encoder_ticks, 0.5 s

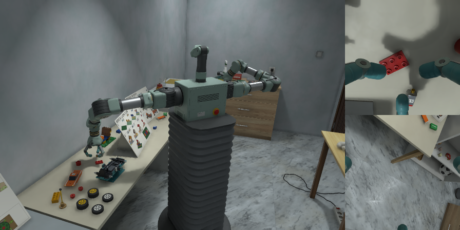R joints 90 101 -64 134 -100 86 -128, 347 -380 393, 51 30 -81, 70 -69 19, 142, tips 0 -82 147, 71 41 147, -71 41 147. L joints 91 92 -126 94 -113 64 77, 278 612 56, 0 4 -100, -1 100 4, 47, tips 0 32 133, 27 -16 132, -28 -16 132. Torso joints 428. Base. Camera -1188 788 901, 83 -41 -37, -44 -90 2
3071,3197,1325,3571,913,3029,596,142,0,-82,147,71,41,147,-71,41,147,3084,3099,609,3116,765,2776,2926,47,0,32,133,27,-16,132,-28,-16,132,428,0,0,2048

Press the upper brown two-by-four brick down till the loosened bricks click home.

3071,3198,1325,3571,913,3029,596,142,0,-82,147,71,41,147,-71,41,147,3070,3093,596,3111,807,2742,2899,48,0,32,133,27,-16,132,-28,-16,132,428,0,0,2048
